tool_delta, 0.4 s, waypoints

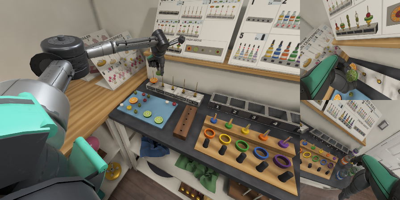R 384 234 88, 0 100 0, 65 0 76, 96, tips 15 -12 123, 21 106 124, 4 106 125, -13 107 122, -28 104 102. L 24 358 646, 7 100 2, 29 0 -96, 23, tips 15 -20 124, 15 -73 125, 7 -43 68, -10 -41 61, -21 -40 55. Base. Head 41 35. Camera 515, -6 66 75, 100 9 0

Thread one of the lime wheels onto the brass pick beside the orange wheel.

R500500500 L522481507500500500485t500496499i500504499m500500501r500500500l500500500 B500500500
